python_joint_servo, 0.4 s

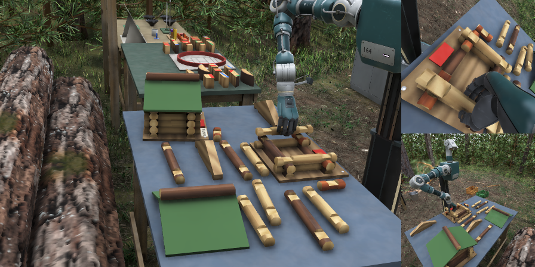R joints 3 88 -62 131 49 -33 -20, 201 -263 90, -7 -30 -95, 26 92 -30, 28, tips 15 25 124, 21 68 125, 4 69 126, -13 68 122, -28 66 109. Torso joints 850. Base. Camera 1328 998 789, -46 -79 -41, -87 49 4
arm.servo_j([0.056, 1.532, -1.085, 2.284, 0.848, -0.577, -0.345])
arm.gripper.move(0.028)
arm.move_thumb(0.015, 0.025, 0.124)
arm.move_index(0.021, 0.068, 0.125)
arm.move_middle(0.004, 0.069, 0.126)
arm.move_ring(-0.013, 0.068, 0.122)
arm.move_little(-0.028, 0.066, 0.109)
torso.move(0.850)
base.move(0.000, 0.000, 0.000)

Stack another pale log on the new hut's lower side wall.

arm.servo_j([0.045, 1.482, -1.095, 2.233, 0.825, -0.574, -0.382])
arm.gripper.move(0.013)
arm.move_thumb(0.015, 0.046, 0.118)
arm.move_index(0.021, 0.057, 0.122)
arm.move_middle(0.004, 0.061, 0.123)
arm.move_ring(-0.012, 0.063, 0.120)
